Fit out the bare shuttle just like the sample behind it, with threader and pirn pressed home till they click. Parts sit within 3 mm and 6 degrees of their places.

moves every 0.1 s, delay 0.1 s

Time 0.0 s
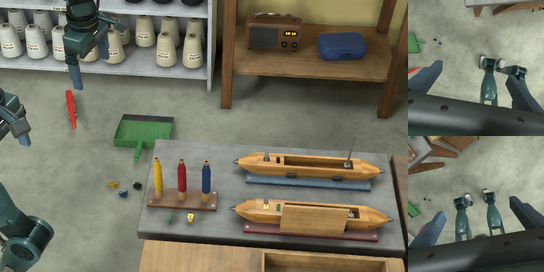C545 R412691426500600500461500408110e362650371 L437712516500600499461499408110e405644583

hold
B500501498
B500504493
B501508486
B502512479
B503516473
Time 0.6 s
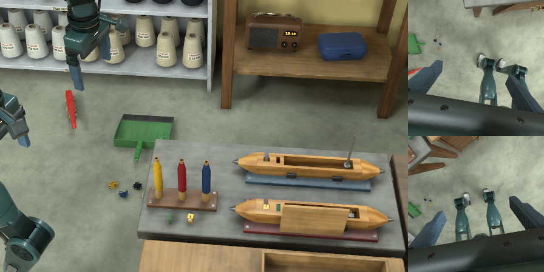C545 R412691426500600500459500409110e360650372 L439712515500600499458499409110e411644583

B503520466
B503523459
B504526454
B505529449
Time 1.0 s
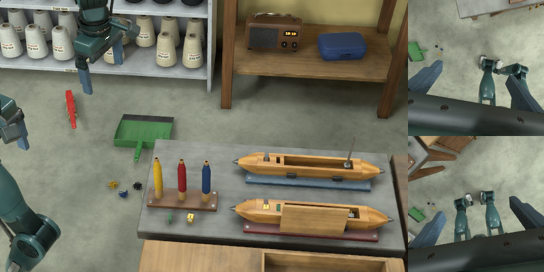C545 R410691424500600500450500414110e352650377 L446712510500600499449499414110e427644580

B506532445
B506534441
B506536438
B507538434
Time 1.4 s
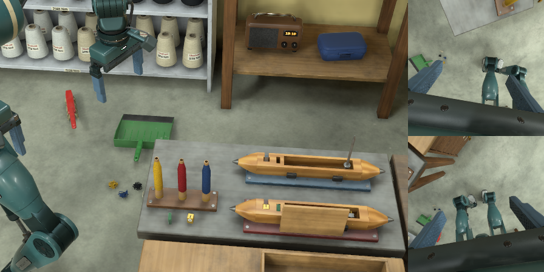C545 R407691423500600500436500423110e342650386 L457712501500600500436499423110e450644573

B507539432
B507539432
B507539431
B507539431
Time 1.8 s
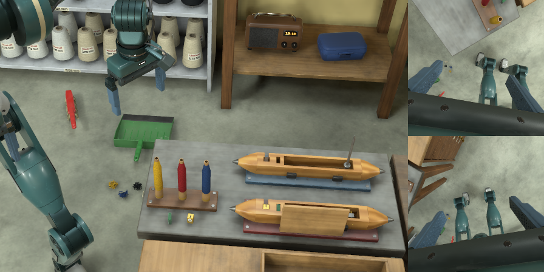C545 R403691421500600500422500437110e332650398 L468712488500600500422499438110e475644560

B507539432
B507537435
B507536436
B506534440
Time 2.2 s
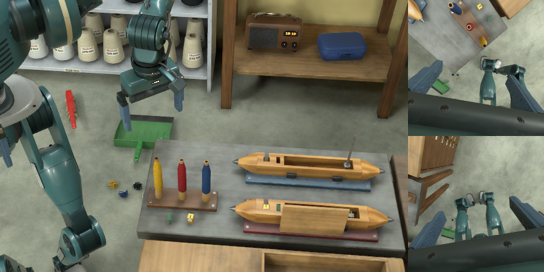C545 R399691421500600500411500454110e325650412 L476712474499600500411499454110e497644543

B505533444
B505530448
B505527453
B504523458
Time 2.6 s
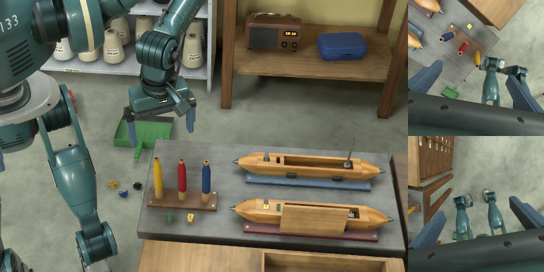C545 R396691421500600500405500469110e321650423 L480712461499600500405499469110e511644526

B503520465
B502517471
B502513478
B501509484
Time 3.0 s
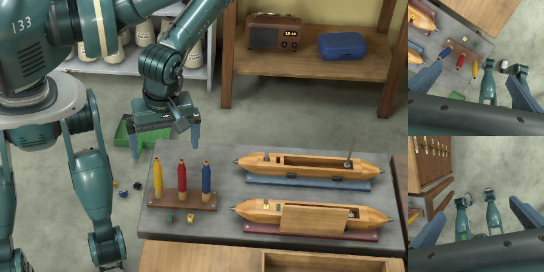C545 R394691421500600500402500478110e320650430 L481712453499600500402499479110e519644516

B501504492
hold
hold
hold
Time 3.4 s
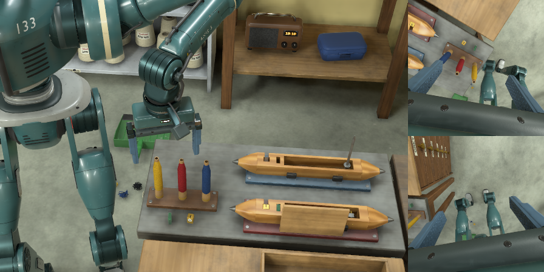C545 R393691421500600500402500480110e320650431 L481712451499600500402499481110e519644514

hold
L502505506500500500460
L505511513500500500460
L510518522500500500460
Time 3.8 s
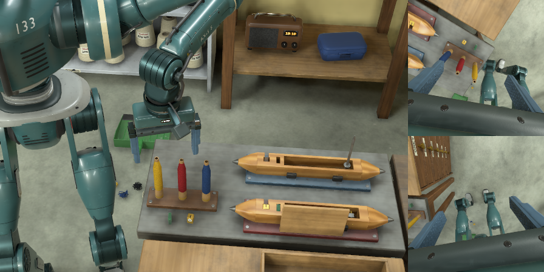C545 R393691420500600500402500480110e320650431 L482714453499600500402499481097e521647517

L512523527500500500460
L512527529501500500460
L510527527501500499460
L507523519500500499466
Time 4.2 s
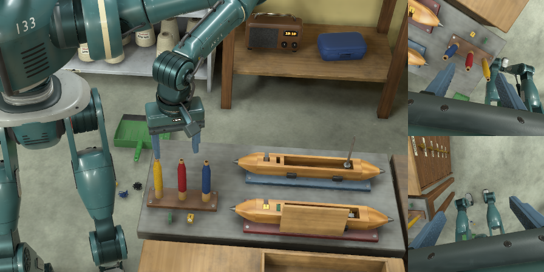C545 R394691421500600500402500480110e320650431 L487725464499600500402499481061e526665528

L504518512
L502510506
hold
hold
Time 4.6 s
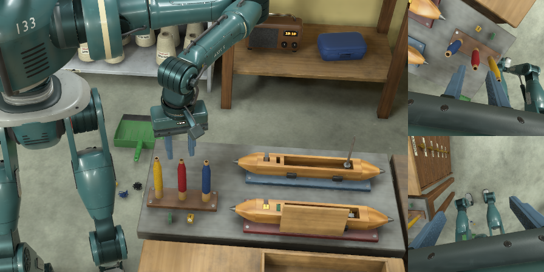C545 R394691421500600500402500480110e320650431 L488729467500600500402500481036e527675532

L501510501
L501521501
L501530501
L501534501
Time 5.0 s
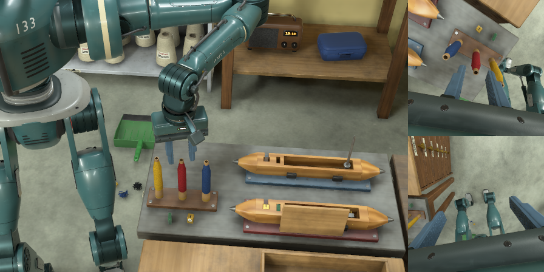C545 R394691421500600500402500480110e320650431 L488737468500600500402500481036e527677532

L500536501e499484488
L500536500e500477484
L500530500500500500500e499483482
L500523500
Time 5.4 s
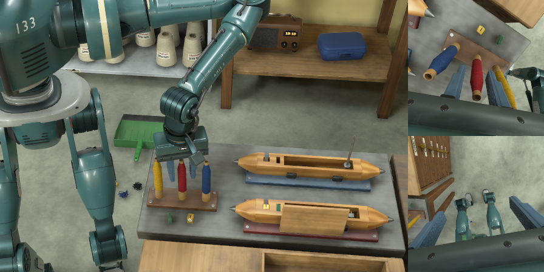C545 R393691421500600500402500480110e320650431 L489752468500600501402500481036e527669526

L500512499
L500504499
hold
L500500500500501500464
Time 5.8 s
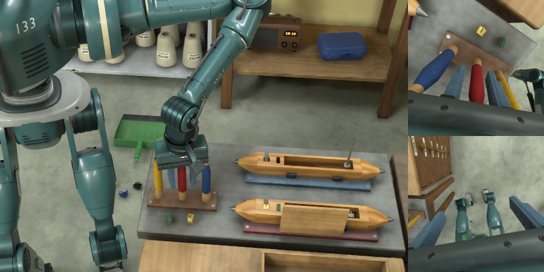C545 R394691421500600500402500480110e320650431 L488755468500600500402500480036e527668524

L500500500
L500500500500500500500
hold
hold
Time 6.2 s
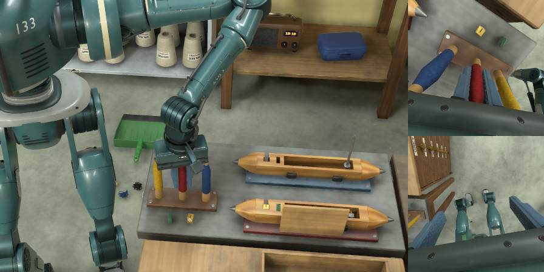C545 R394691421500600500402500480110e320650431 L488755468500600500402500481018e527668524

hold
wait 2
L500489500
L500478500
L500468500
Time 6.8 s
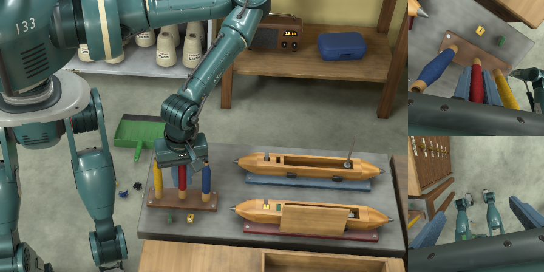C545 R394691421500600500402500480110e320650431 L488750468500600500402500481018e527670527

L500462500500501500500
L501454500501502500500
L503450501501503500500
L511450503501504500500e500518506
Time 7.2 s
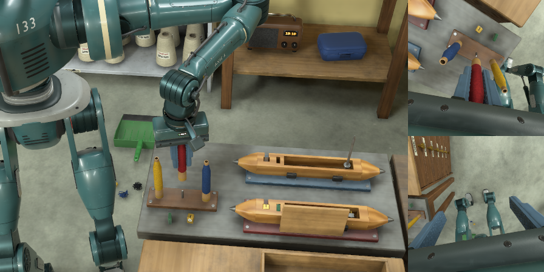C545 R394691421500600500402500480110e320650431 L489732468500600500401500484018e527677532

L521454504500505500500
L534466507501504500500
L544478508501504500500e495530507
L550489510501504500500e495519515
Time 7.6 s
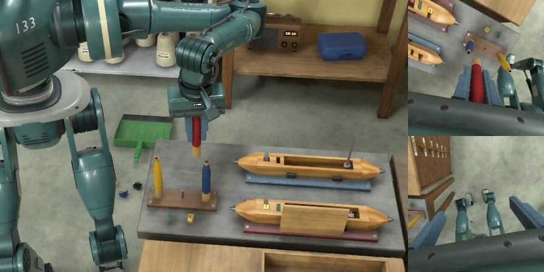C545 R393691421500600500402500480110e320650431 L502717470499600500401499490018e526691535

L553495511501504499500e496503519
L554498510501503499500e497497517
L554498509500503499500e497497514
L554498509500503499500e498496510
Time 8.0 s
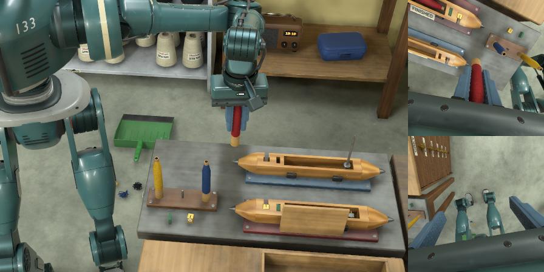C545 R394691421501600500402501480110e320650431 L524715474499600500400499495018e524692542

L554498510500504498500e499496506
L554498510500504498500e501494500
L554498509500503499500
L555498509500503499500
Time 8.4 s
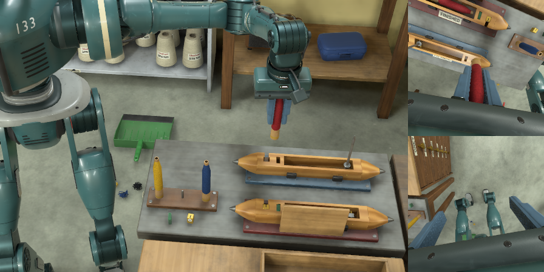C545 R393691421500600500402500480110e320650431 L546714478499600500400499500018e524690543

L555498509500504499500
L554498510501504499500
L554498510501503498500
L554498509500503498500
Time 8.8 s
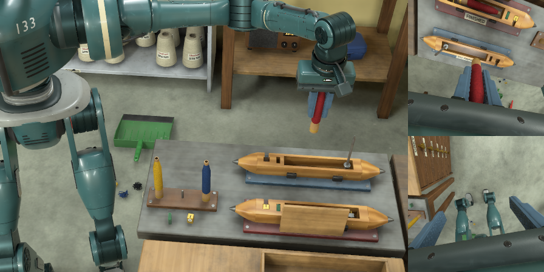C545 R394691421500600500402500480110e320650431 L568714483499600501400499505018e526684538

L552498509
L542499507500502498500
L530500505501503498500
L518500502
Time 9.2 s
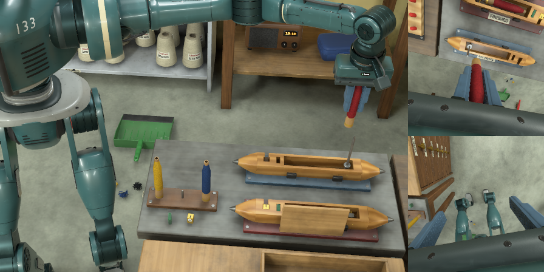C545 R394691421500600500402500480110e320650431 L585714486499600501400499509018e527674530

L509500501
L503500500
hold
hold
L501508500499500500500
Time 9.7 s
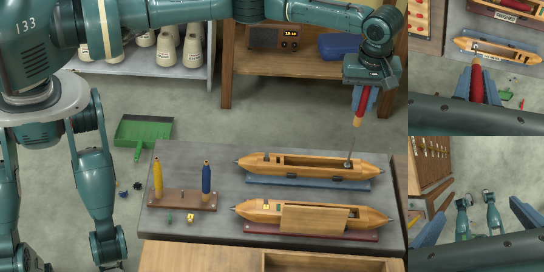C545 R394691421500600500402500480110e320650431 L587714486500600501400500509018e527672529

L502516500
L502520500
L501517499499500500500
L500514500
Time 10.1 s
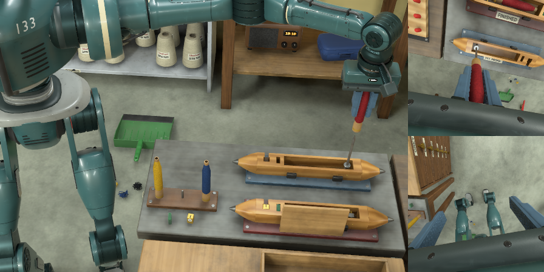C545 R394691421500600500402500480110e320650431 L588720486500600500400500509018e527674529

L500513500
L500515500
L501518500
L501528500
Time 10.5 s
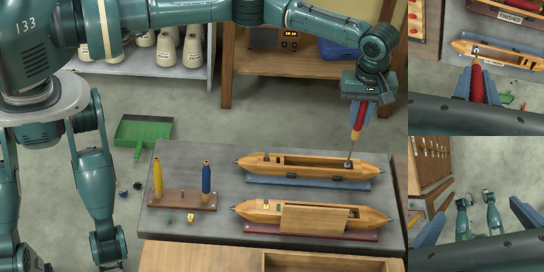C545 R393691421500600500402500480110e320650431 L588726486500600500400500509018e527676530

L501537500
L501539500
L502536500
L501527500
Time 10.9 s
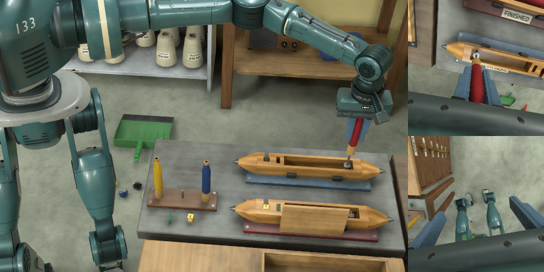C545 R394691421500600500402500480110e320650431 L588740486500600500400500509018e527677529

L502519500
L501515500e499496494
L502512500e499496494
L502511500e500498495
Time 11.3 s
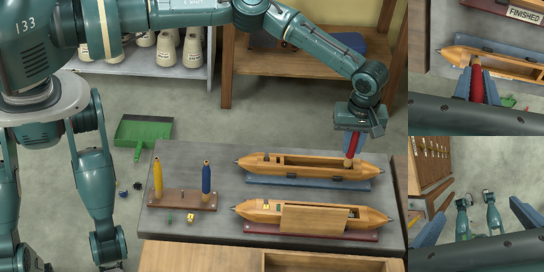C545 R393691421501600500402501480110e320649431 L587747486500600500400500509018e528675526

L502509501e500501500
L502503501e500501504
L502497501
L502496501
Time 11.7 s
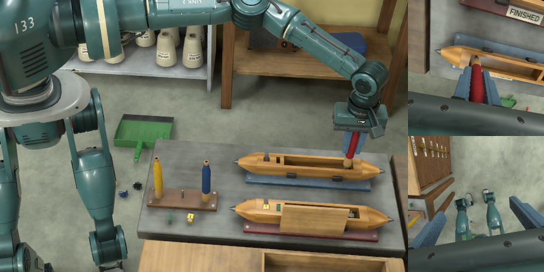C545 R393691421501600500402501480110e320650431 L587747486500600499400500509018e528675528

hold
L502495500
hold
L500500500
hold
